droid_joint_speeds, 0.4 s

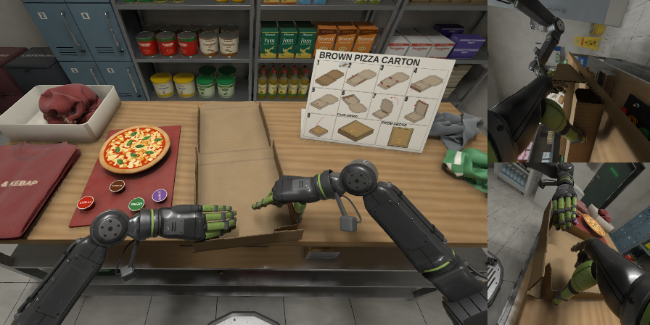R joints 21 37 -29 113 77 -70 -39, 386 -86 50, 1 24 -97, 20 95 23, 75, tips 14 -15 122, 16 106 124, 6 44 74, -10 40 67, -21 39 59. L joints -4 34 -15 122 83 -56 -101, 366 81 52, 60 -44 -67, 35 89 -28, 96, tips 17 15 121, 22 -105 124, 4 -106 125, -12 -107 122, -28 -105 102. Torso joints 430. Base. Head 0 49. Camera 99 0 577, 66 0 -75, 0 -100 0

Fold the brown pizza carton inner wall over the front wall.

[0.00, 0.00, 0.00, 0.00, -0.01, 0.00, 0.01, 0.38, 0.004, 0.007, 0.002, 0.000, 0.000, 0.000, 0.000, 0.000, 0.000, 0.000, 0.000, 0.000, 0.000, 0.000, 0.000, -0.04, 0.00, 0.00, 0.02, -0.02, 0.04, -0.06, 0.04, -0.003, -0.004, 0.002, 0.000, 0.000, 0.000, 0.000, 0.000, 0.000, 0.000, 0.000, 0.000, 0.000, 0.000, 0.000, 0.000, 0.000, 0.000, 0.000, 0.00, 0.00]
